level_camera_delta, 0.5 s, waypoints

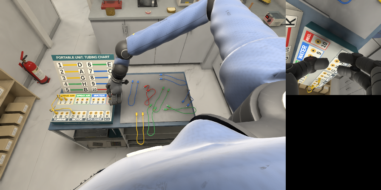R -206 755 430, -35 92 -16, 47 3 -88, 17, tips 0 -21 158, 15 19 160, -15 19 160. Base. Head -25 58. Camera 900, 0 85 52, 100 0 0

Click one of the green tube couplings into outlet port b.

R688549483515455463501t500500500i500500500m500500500 B500500500 E501500
